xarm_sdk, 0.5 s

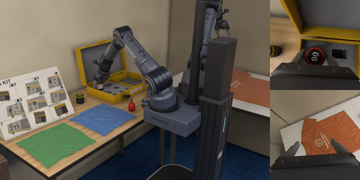R 126 -699 375, -20 -54 -82, -94 34 0, 110. L 663 52 67, 42 1 -91, 2 -100 0, 71. Base. Camera -681 1276 778, 59 -71 -38, -77 -64 0
right.set_servo_cartesian([125.5, -699.2, 375.3, 179.9, -35.0, -109.9])
right.set_gripper_position(850)
left.set_servo_cartesian([663.2, 52.2, 66.9, -179.9, -24.8, 1.1])
left.set_gripper_position(550)
base.move(0.0, 0.0, 0.0)

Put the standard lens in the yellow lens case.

right.set_servo_cartesian([125.6, -699.2, 375.2, 180.0, -35.0, -109.9])
left.set_servo_cartesian([648.1, 57.1, 115.2, -179.9, -24.9, 1.1])
